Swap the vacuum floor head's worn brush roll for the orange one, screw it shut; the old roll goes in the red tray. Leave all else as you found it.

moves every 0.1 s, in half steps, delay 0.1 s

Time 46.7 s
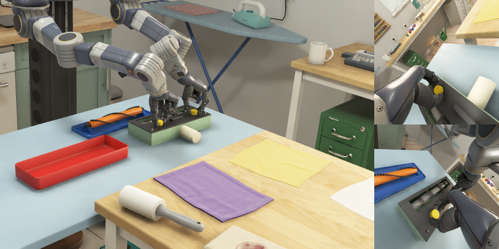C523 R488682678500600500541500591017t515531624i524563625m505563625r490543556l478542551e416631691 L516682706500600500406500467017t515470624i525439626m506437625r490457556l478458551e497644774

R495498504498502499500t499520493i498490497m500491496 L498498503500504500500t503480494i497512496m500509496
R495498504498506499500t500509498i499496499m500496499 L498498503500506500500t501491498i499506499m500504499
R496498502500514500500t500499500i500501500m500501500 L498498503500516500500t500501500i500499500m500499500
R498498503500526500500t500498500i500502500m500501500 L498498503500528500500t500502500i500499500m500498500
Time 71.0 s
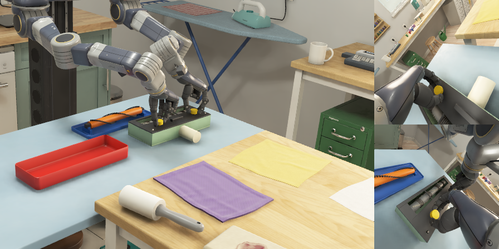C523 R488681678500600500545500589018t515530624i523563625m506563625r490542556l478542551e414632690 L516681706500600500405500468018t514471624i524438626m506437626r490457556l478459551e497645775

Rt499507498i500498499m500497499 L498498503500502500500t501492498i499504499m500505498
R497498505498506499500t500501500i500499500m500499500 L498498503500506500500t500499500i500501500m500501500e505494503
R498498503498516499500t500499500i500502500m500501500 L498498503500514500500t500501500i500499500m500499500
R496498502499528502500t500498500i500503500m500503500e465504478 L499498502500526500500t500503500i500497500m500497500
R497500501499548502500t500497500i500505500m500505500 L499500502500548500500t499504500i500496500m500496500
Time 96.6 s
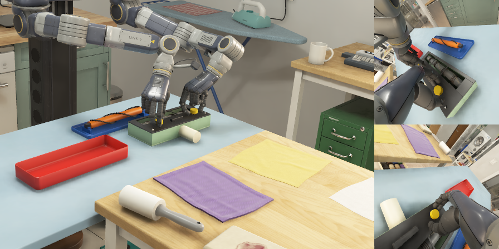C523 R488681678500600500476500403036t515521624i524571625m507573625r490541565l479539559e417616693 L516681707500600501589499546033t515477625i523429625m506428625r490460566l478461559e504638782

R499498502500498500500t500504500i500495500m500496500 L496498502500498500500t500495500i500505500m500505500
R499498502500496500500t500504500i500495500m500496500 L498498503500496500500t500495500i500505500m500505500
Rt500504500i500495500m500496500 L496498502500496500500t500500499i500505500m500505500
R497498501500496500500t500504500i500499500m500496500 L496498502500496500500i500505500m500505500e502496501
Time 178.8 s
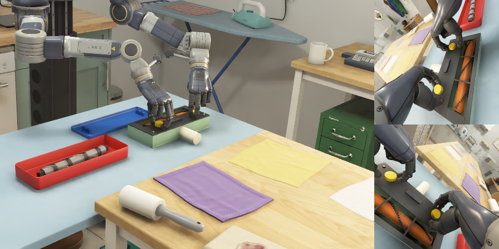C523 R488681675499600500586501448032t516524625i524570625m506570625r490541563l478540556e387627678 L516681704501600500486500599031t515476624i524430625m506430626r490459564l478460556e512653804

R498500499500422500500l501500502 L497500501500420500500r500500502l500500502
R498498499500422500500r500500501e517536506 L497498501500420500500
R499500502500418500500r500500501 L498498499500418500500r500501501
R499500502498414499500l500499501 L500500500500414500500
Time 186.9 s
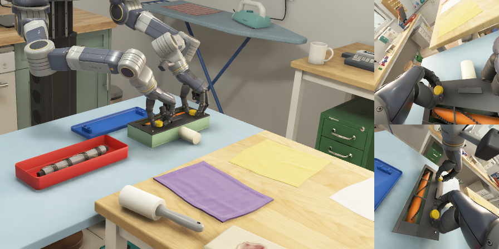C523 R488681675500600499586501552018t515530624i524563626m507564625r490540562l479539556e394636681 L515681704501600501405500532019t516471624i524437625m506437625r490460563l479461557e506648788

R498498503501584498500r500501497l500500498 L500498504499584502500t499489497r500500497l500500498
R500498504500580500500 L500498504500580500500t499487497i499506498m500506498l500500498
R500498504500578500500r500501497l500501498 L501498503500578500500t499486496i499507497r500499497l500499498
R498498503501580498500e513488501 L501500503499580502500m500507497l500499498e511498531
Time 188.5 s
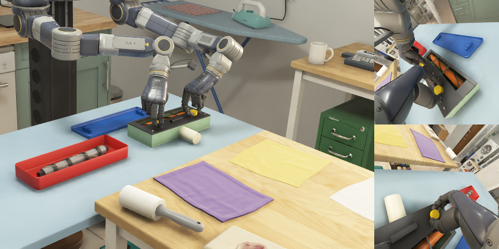C523 R488681676501600500489500401018t515530624i524563626m506564625r490542556l478542551e413626689 L516681704500600500585500553018t516471624i524437625m506437625r490457556l478458551e505639783

hold
hold
L495498504
hold
L495498504
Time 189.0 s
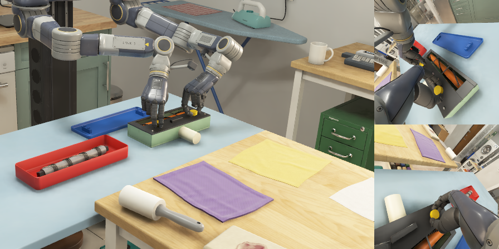C523 R488681676501600500489500401018t515530624i524563626m506564625r490542556l478542551e413626689 L516681705500600500585500553018t515471625i524438625m506437625r490457556l478458551e505639783

hold
hold
R498498503502498501500t502510498i499493498m500495498r500501500 Lt499490497i500504499m500505498
R498498503502494501500t501503500i500498500m500499500r500501500 L495498504500496500500t500497500i500501500m500502500
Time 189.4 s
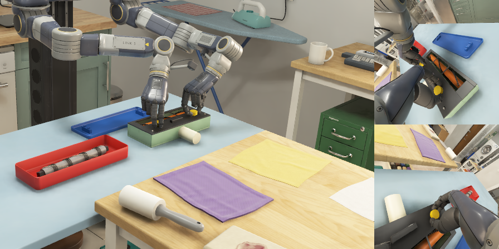C523 R488681676501600500489500401018t515530624i524563626m506564625r490542556l478542551e413626689 L516681705500600500584500553018t514471625i524438625m506437625r490457556l478458551e505639783

R498498503500486500500t500499500i500501500m500501500r500499500 L495498504500486500500t500501500i500499500m500499500
R498498503500474500500t500498500i500502500m500502500r500499500e480494487 L498498503500472500500t500502500i500497500m500498500e516516531
R499500502500450500500t499496500i500503500m500503500 L498500503500450500500t501503500i500496500m500496500
R499498502500428500500t499495500i500505500m500505500 L498500503498428499500t501504500i500494500m500496500
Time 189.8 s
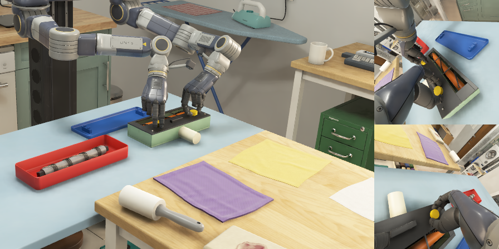C523 R488681676500600500500500400021t516529624i524565626m506565625r490542556l478542551e410625688 L516681705500600500578500562022t514473625i524437625m506436626r490457556l478458551e507641787

R497498501500414500500m500505500r500498503l500500503e425500462 L499498502498412499500i500495500m500495500r500501502l500501501e524536574
R497498501501408498500t500498500i499503499m500503500r500499506l501498505 L499498502500406500500t500502500r500502506l501502505
R498498499501406498500l501497504e424512473 L494500501500406500500i500498500m501498500r500501505l500502504e505528541
R498498499501408498500r500500503l501498504 L496498500497406501500r500503505l501501506
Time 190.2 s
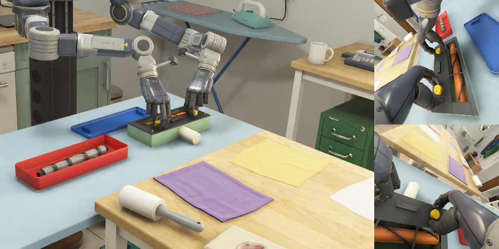C523 R488681676499600500557501418031t515524624i524570626m506570625r490540559l478541554e395626680 L516681705501600501528499596031t514477625i524431625m506430626r490458558l478459552e513649803

R498500499501414498500r500500502l500500502e451512488 L498498499497410501500t501499500r500502504
R498500499501418498500r500500502l500500502 L500498500500416500500l501500504e494502484
R498498499499422497500l500500502 L497498501500420500500r500500502l500500502
R498498499499424497500r500500502 L497498501500422500500
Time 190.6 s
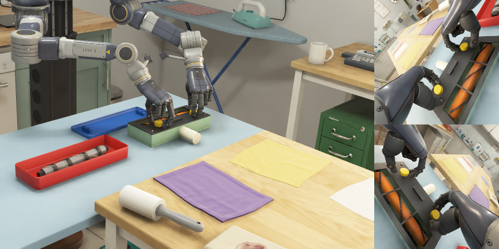C523 R488681676499600500596501470031t515524624i523570625m506570625r490540563l479540557e384628677 L515681705501600500463500593031t515476625i524430625m507430626r490461564l479461558e512651805

R498498499500422500500r500500502 L500498500500422500500r500499501e486488451
R499500502499416502500l500500501 L500498500500416500500r500499501
R499500502498410499500 L499500502500410500500e474474429
R498500503498410499500 L499498502500410500500
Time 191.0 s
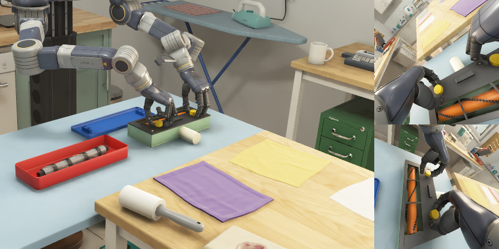C523 R488681675499600500596500529031t515524624i523570625m506570625r490540565l479539559e388637679 L515681705500600500417500555031t515476625i524430625m507430626r490460565l478461559e509650794

R498500503498416499500 L499496502500416500500
R500498504500444500500 L496498502500444500500
R499498502500478500500
L500498504500496500500
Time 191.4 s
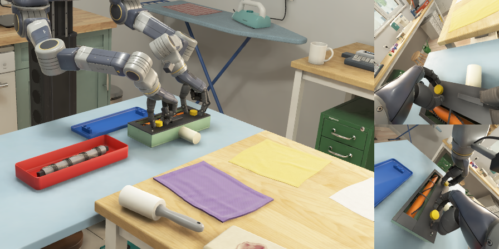C523 R488681676500600501565499576031t515524624i523570625m506570625r490540566l478539560e404636685 L515681704500600500400500501031t515476625i524430625m507430626r490460566l478461559e502646781

R496498502
hold
hold
hold
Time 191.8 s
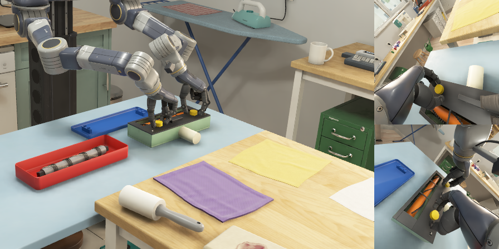C523 R488681676500600500564500577031t515524624i523570625m506570625r490540566l478539560e405635685 L515681705500600500400500499031t515476625i524430625m507430626r490460566l478461559e501646780

L499500502
L500500500
L502500501
L502500501e501494498
Le501494498
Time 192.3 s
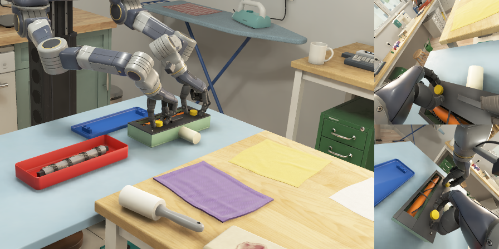C523 R488681676500600500564500577031t515524624i523570625m506570625r490540566l478539560e405635685 L516681704500600500400500499031t515476625i524430625m507430626r490460566l478461559e501646780

hold
hold
Rt500505500i500496500m500495500 L499498502t500493500i500505500m500506500
R499498502500502500500 L499498502500502500500
Rt500505500m500495500 L499498502500504500500i500505500m500506500
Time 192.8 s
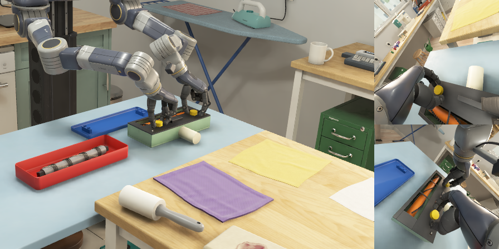C523 R488681676500600500564500577027t515526624i523568625m506568625r490540566l478539560e405635685 L516681704500600500400500499026t515473625i524432625m507432626r490460566l478461559e501646780

R498498503500504500500t500499500i500496500m500495500 Lt500500499i500505500m500506500
Rt500499500i500496500m500495500 L501498503500504500500t500500499i500505500m500501499
R498498503500504500500i500496500m500495500 L499498502500506500500i500506500
R498498503500508500500t500501499i500501500m500499499e493494496 L498498503500508500500t500494499i500501500m500503499
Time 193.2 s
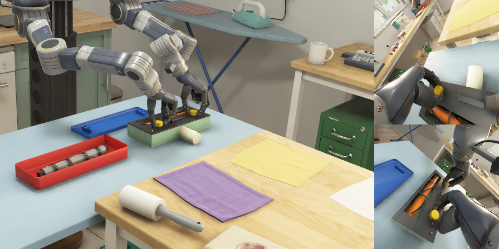C523 R488681676500600501566500575022t515526625i523564625m506563626r490540566l478539560e404636685 L516681704500600500400500503021t515473625i524438626m507436626r490460566l478461559e502646781

R496500502498516499500t501508498i500499499m500498498l500500499 L496498502498516499500t500488497i499502498m499506498r500500498l501500498
R497498501498538499500t501513497i499497499m500496498r500500497l501500497 L496500502500538500500r500500497
R498498503500560500500t502515496i499494498m500493497 L498498503500560500500i499504498l501500497
R498498503500574500500 L501498503500576500500t500490498i499505499r500500497e534508562
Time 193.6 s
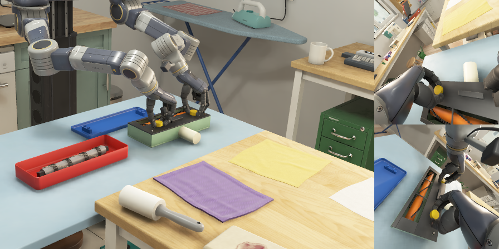C523 R488681675500600500580500559020t514529624i523564625m506563625r490540564l479539558e398636682 L516681704500600500403500524019t516471624i524437625m506437625r490460564l479460558e504647785

R500498504500582500500t502513497i499494498m500492497r500500497l501500498e441488481 L501498503500584500500t500489498i499506499m500506498r500500497l501500498
R498498506500584500500l500500498 L500498504500586500500t500488497l500500498
R498498506501582498500r500500497l500500498 L500500504500582500500t499486496i499506498m500507498r500500497l500500498
R498498506501580498500r499500497l500500498 L500500504499580502500i499507497m500508497l500500498
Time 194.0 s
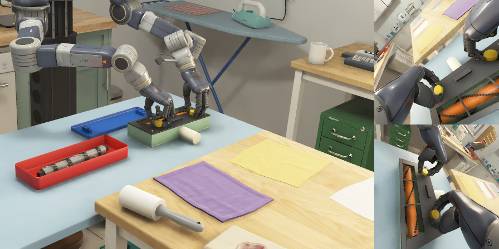C523 R488681676500600500600500503019t513529624i523563625m506563625r491540561l479539555e385634678 L516681704501600501435500576018t516470625i524437626m506437625r490460561l479460555e511649799

R498498506500578500500 L500500504499580502500t499486496r500499497l500499498e512498534
R498498506502578501500t504512497r500501497l500501498 L501500503499580502500l500499498
R498498506502580501500 L500498504500582500500i499507498l500499498e503492502
R500498504500586500500 L500498504500586500500t499486496r499499499
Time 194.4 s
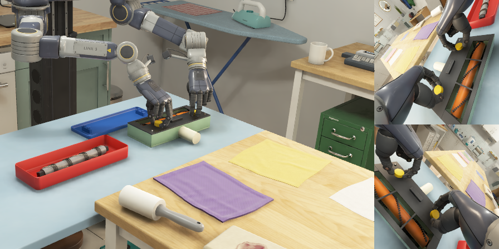C523 R488681676500600501585500448019t513530624i523563625m506563625r490541558l479540553e385626678 L516681705501600500489500599018t516470624i524437625m506437625r490459558l479459552e513650806

R501498506499590502500t504512497r499501499l500501499 L501498503502590501500
R501498506499594502500e584494532 L501500503502594501500
R500498504499594502500 L500500504499594502500t498486496r500499499l500499499
R500498504499584502500r500501499l500501499e580502541 L500498504499586502500
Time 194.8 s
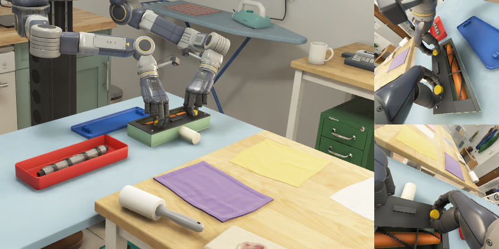C523 R488681676501600500534500406019t514530624i523563625m506563625r490542557l478541552e399623682 L516682705501600500554499584018t516470624i524437625m506437625r490459557l478459552e512647799

R501498506501572503500 L500498504502574501500
R500498507502546501500 L498498503501546498500
R498498506 L496498502500518500500
R498498506499504502500
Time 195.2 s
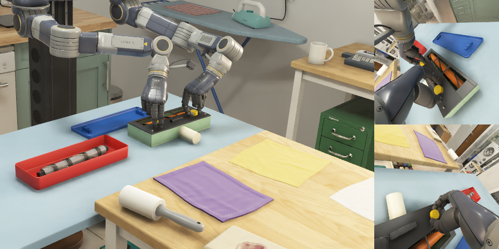C523 R488682676501600500492500400019t515530624i523564625m506563625r490542556l478542551e412624689 L516682705501600500585500553018t516470624i524437625m506437625r490458556l478458551e506638783

hold
hold
R500498504502500501500
L497498505
L495496504
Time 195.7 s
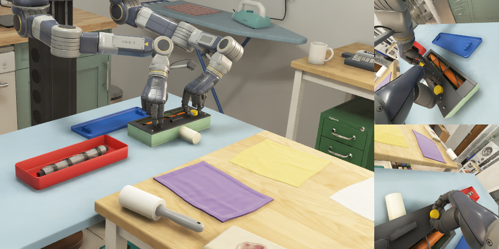C523 R488682676500600499491500400019t515530624i523564625m506563625r490542556l478542551e413624689 L516682705500600500585500553018t515470624i524437625m506437625r490458556l478458551e505638783

L495496504
hold
hold
R500498504500498500500t502507498i500496499m500495498 L497496505500498500500t499491498i499504499m500505498r500499500
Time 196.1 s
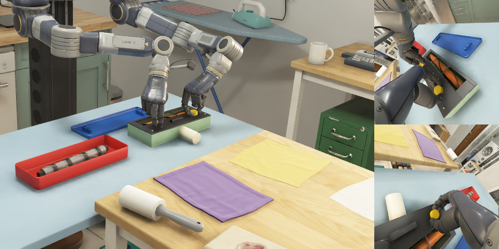C523 R488682676500600500491500400019t515530624i523564625m506563625r490542556l478542551e413624689 L516681705500600500585500553018t515470625i524438625m506437625r490458556l478458551e505638783

R500498504500494500500t500501500i500499500m500499500 L497496505500494500500t500499500i500501500m500501500r500499500
R500498504502486501500t500499500i500501500m500501500 L498498503500486500500t500501500i500499500m500499500r500501500
R500498504502474501500t500498500i500503500m500503500 L498498503500474500500t501502500i500497500m500498500r500501500
R500498504500452500500t500497500i500504500m500504500e460492477 L498498503500450500500t501503500i500496500m500496500e525530554
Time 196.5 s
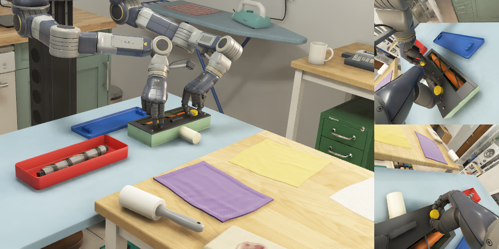C523 R488681676500600500496500400021t515528624i524565625m506564626r490542556l478542551e411624688 L516681705500600500582500557020t514472625i524437625m506436626r490458556l478458551e507639785

R499498502500430500500t500496500 L498500503500428500500t501505500i500494500m500495500r500500501l500501501
R497498501500416500500m500502500 L498500503500414500500i500496500r500502503
R497498501500410500500i500499500e423506468 L497498501498408499500t500502499r500501506l501502505e517524563
R496498500500410500500i500499500m500502500r500499502l500499501 L496498500498408499500i500499500r500501504l501501504
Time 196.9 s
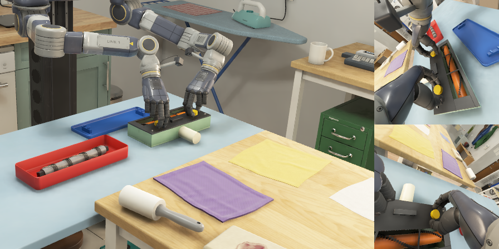C523 R488681677500600500543500410028t515525624i524569625m506568626r490542556l478542551e399624682 L516682705500600501545499589030t515477625i524431625m506431626r490459557l478459551e512647799

R497500498501410498500i500501500r500497503l500500503e436516481 L496498500499408502500r500500503l501502504e504512524
R498500499501414498500r500499506l500499504e452514486 L497498501499410502500r500500502l500501505
R498498499501420498500r500499504l501498506 L497498501500416500500r500500502
R500498500500422500500r500500503 L498498499500420500500r500500502
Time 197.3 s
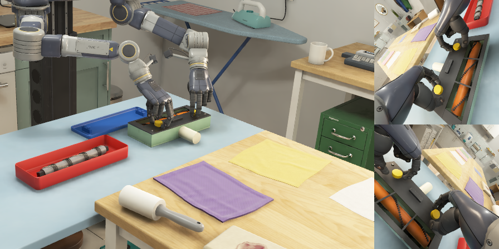C523 R488682677500600500590500456030t515524624i524569625m506570626r490540559l478542554e386625678 L516681705500600500479500598031t515477624i524431625m506430626r490460562l479461557e514649807

R498500499500424500500r500500502l500499502 L498500499498420499500r500500502
R498500499500422500500r500500502l500500502e519538507 L500498500498420499500r500500502
R497500501498416499500r500500502 L499498502500416500500r500500502
R499498502498412499500r500500502 L499498502500410500500e471486427
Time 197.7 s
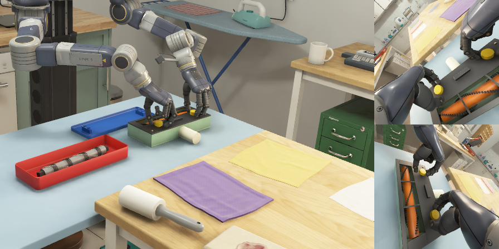C523 R488681676499600501599501512030t514524624i524569625m506570626r490540563l478540558e385634678 L516681705500600500428501569031t515477624i524431625m506430626r490460565l478461560e511648799

R498498503500412500500r500500502 L499498502500410500500
R499500502500416500500r500500502l501499501 L499498502500416500500
R501500503498442499500 L499498502500442500500e469482445
R498498503498474499500 L498498503500474500500
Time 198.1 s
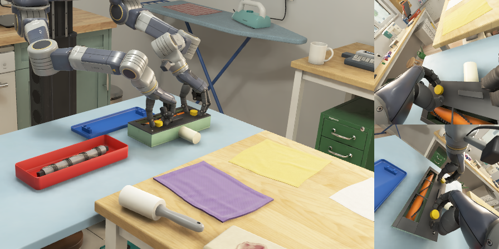C523 R488682676500600501572500569030t514524624i524569625m506570626r490540565l478539559e401636683 L516681705500600500401500510031t515477624i524430625m506430626r490460566l478461560e504646784

L498498503
hold
hold
hold
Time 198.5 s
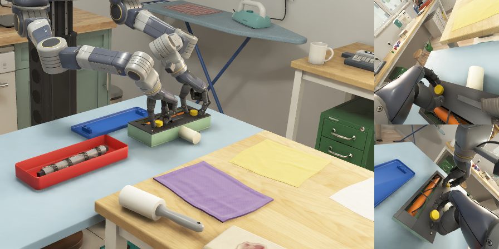C523 R488681676500600500563500577030t514524624i524569625m506570626r490540566l479539560e404635685 L516681705500600500400500499031t515477624i524430625m506430626r490460566l478461560e502644781

hold
R501500503 L502500501
L502500501
R499498502
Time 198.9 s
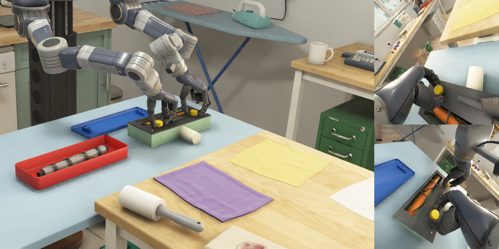C523 R488682676500600500564500577030t514524624i524569625m506570626r490540566l479539560e405635685 L516681705500600500400500499031t515477624i524430625m506430626r490460566l478461560e502644781

hold
hold
R498498503500502500500t501505500i500496500m500494499 L500500504500502500500t500496500i500504500m500506499
hold
R496500502500504500500i500496500m500494500 L498498503500502500500i500504500
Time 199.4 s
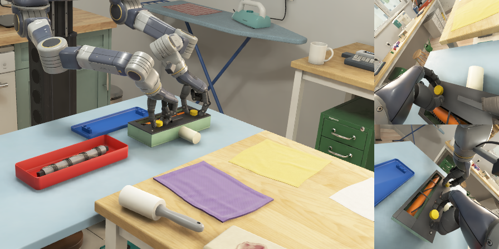C523 R488681676500600500564500577026t515526624i524568625m506567625r490540566l479539560e405635685 L516682705500600500400500500027t515475624i524432625m506433625r490460566l478461560e502644781

Rt500501500i500496500m500495500 L499498502500504500500t500497500i500504500m500505500
R498498503500504500500t500499500i500496500m500496500 L499498502500504500500t500497500i500504500
R498498503500504500500i500498500m500501500 L499500502500506500500t500500501i500504500m500502500
R496500502500508500500t501506499m500498499r500500499l500500499 L499500502500508500500i499500500
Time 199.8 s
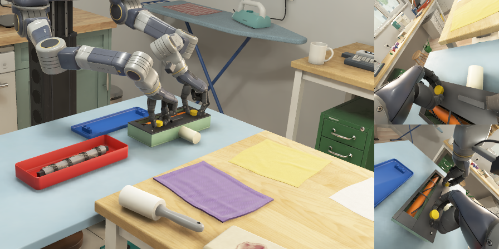C523 R488681676500600500566500575021t515527624i524564625m506563626r490540566l479539560e404635684 L516681705500600500400500502021t515473624i524436625m506437626r490460566l478461560e503644782

R496498502500516500500t501511498i499497499m500495498r500500497l500500498e484502492 L498500503500516500500t500494499i499502500m500503499r500500499l501500499
R496498502500536500500l501500497 L498498503500536500500t501488497i499504499m500505498r500500497l501500497
R498498503500558500500t501510498i499495499m500494498r500500497e441504477 L498498503500558500500t501485495i499506498m500506497
R498498503500574500500r500500497l501501497 L499500502500574500500i499507498r500500497
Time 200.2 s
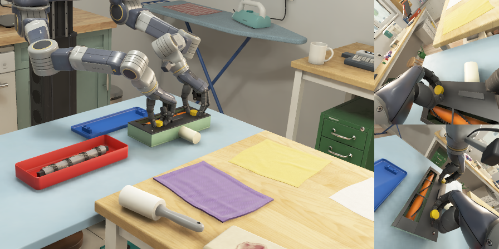C523 R488682676500600500580500560019t515529624i524564625m506563625r490540563l479539558e398636682 L516682705500600500403500523019t516471624i523437626m506438625r490460564l479461558e505645785

R498498503500582500500t502511497i499494498m499493497r500500497 L499500502500582500500t500486496i499508498m500508498r500500497l501499497
R500498504500582500500t502512497m499492497r500500497l500500498e455472485 L498498503500584500500t500490498i500506499m500506499e526508564
R500498504498580499500t503514496i499493498m499491497r500500497l500500498 L498498503500580500500i500507498r500500497
R498498503498578499500i499494498l500500498 L498500503500578500500t500487497i499508498m500507498r500500497l500500498
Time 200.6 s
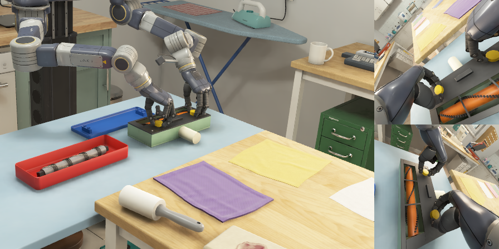C523 R488682676499600500600501505018t514530624i523563625m506563625r490540560l479539555e385633678 L516682705501600500433500574018t516471624i524437626m506438626r490460561l479460555e512648799

R497498505500578500500m500492497r500501498l500501498e509492501 L498500503499578502500t500486496m500508497l500500498e509502534
R498498506500580500500r500501498l500501498 L497500505501580503500r500499497l500500498
R500498504500584500500 L498500506502584501500l500499498e502494504
R501498503500586500500 L500500504502588501500
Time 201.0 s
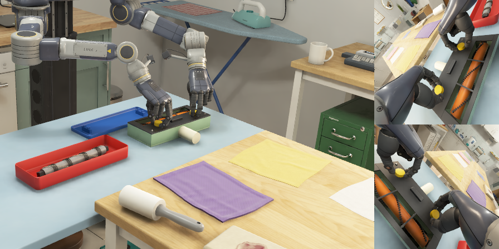C523 R488682676500600500585500448018t514530624i523563625m506563625r490541557l479540552e385628678 L516682705501600500486500599018t515471624i524437626m506438626r491460558l479460552e514648807

R500498504500590500500r499501499l500501499 L500500504502590501500
R500498504499594502500e582494531 L498500506502594501500i499508497r499498499l500499499
R500498504499596502500 L498500506502596501500
R500498504499588502500t502513496r500502499e586502543 L498500506502588501500
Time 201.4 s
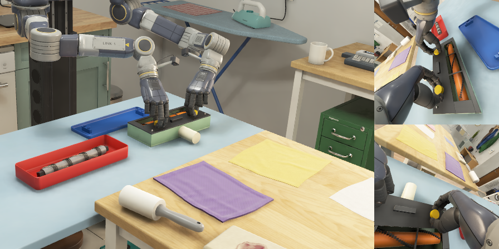C523 R488682677501600501534500406018t515530624i524563625m506563625r490541556l478541551e399626682 L516682705501600500552500585018t516471624i524437626m506438626r490458556l479459551e512646800

R500498504499576502500 L498500506502576501500
R500498504499548502500 L498498506502548501500
L498498506502520501500
R498498506502504501500t502511497
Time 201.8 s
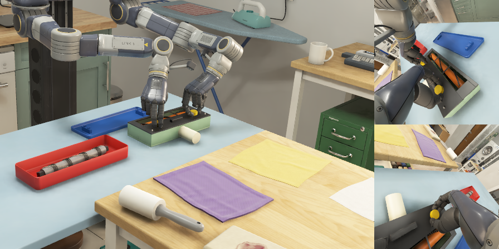C523 R488682677501600500489500401018t515530624i523563625m506563625r490543556l478541551e413627689 L516682705500600499584500554018t516471624i524437625m506438626r490458556l478458551e506638784

Rt501509498i499495499m500494498 L497498508501500498500
Rt501510498m500493498
Rt501512497i499494498m500492497
Rt501513496i499493498
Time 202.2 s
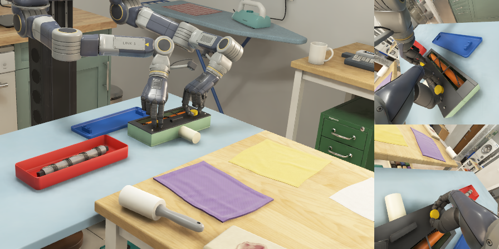C523 R488682677500600500489500401018t515530624i524563625m506563626r490543556l478541551e413627690 L516682705501600499585500553018t516471624i524437625m506438626r490458556l478458551e506638784

Rt501510497i499495498m500493497 Lt499490497i499506498m500506497
R499498502500498500500t500503499i500498499m500498499 L497498505503498499500t500497499i500502499m500502499
R499498502500494500500t500499500i500501500m500501500 L497498505503494499500t500501500i500499500m500499500
R499498502500486500500t500498500i500502500m500502500 L498498506502486501500t500502500i500498500m500498500
R499498502498474499500t500497500i500504500m500504500e481494485 L498498506500474500500t500503500i500497500m500497500
R499498502498450499500t500496500i500505500m500505500 L498500503500450500500t500504500i500496500m500496500
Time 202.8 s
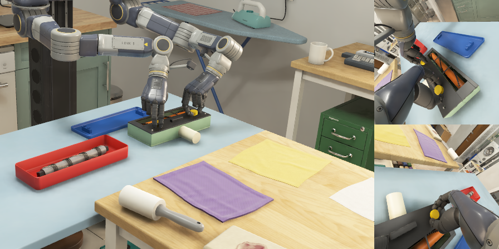C523 R488682677500600501494501400021t515528624i524565625m506564626r490543556l478541551e412627689 L516682705500600500582500557021t515472624i524435625m506436626r490458556l478458551e507639786

R497498501500430500500t500496500m500506500r500498504l500500503 L498500503500428500500i500495500m500493500r500500503l500501504e528536572
R496498502500416500500m500503500r500499504l500499503e428500464 L496498502500414500500i499497500m500494499r500501504l500501503
R497498501500410500500r500498507l501497504 L494498501500408500500m500497499r500502507l501502506
R497500501500410500500l501498505e429510474 L496498500497408501500r500501504l500501503
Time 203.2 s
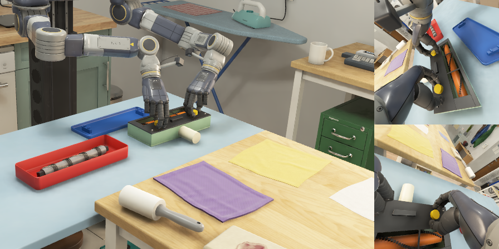C523 R488682677500600500542500409031t515524624i524570625m506570626r490541559l478541553e400626682 L517682706501600501545499589031t515476624i524430625m506430626r490458558l478459553e513646800

R497500501501412498500r500500504l500500503 L496500500497410501500m500501500r500500504e504516527
R498498499501416498500r500500502l500501503e449510487 L497498501499414502500r500500502l500500502
R498498499501420498500r500500502l500500502 L498496499500418500500r500500502
R498498499500422500500 L499498502500420500500r500500502
